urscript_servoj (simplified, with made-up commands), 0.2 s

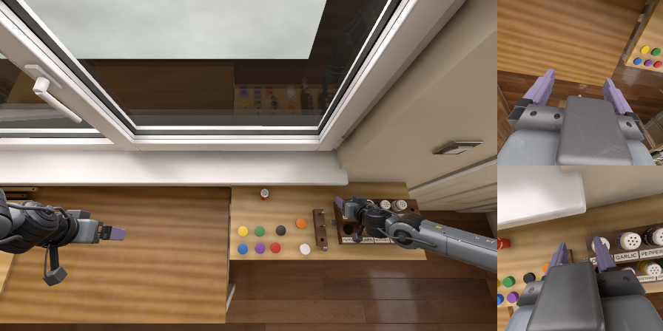R joints 55 69 -116 105 -1 -34 100, 393 -373 158, 50 0 -87, 0 -100 0, 52. L joints 19 95 -34 141 -77 -9 138, 254 388 386, 0 0 -100, 0 -100 0, 94. Torso joints 700. Base. Head 0 69. Camera 216 0 987, 36 0 -93, 0 -100 0
right: servoj([0.9566, 1.1965, -2.0170, 1.8367, -0.0206, -0.6006, 1.7411])
right: rq_move(115)
left: servoj([0.3322, 1.6526, -0.5982, 2.4562, -1.3411, -0.1537, 2.4015])
left: rq_move(0)
set_torso([0.700])
set_base([0.000, 0.000, 0.0000])
set_head([0.0023, 1.1998])

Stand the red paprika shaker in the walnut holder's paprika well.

right: servoj([0.9860, 1.0868, -2.0075, 1.8797, -0.1395, -0.7259, 1.8614])
right: rq_move(102)
left: servoj([0.3330, 1.6528, -0.5973, 2.4569, -1.3420, -0.1526, 2.4023])
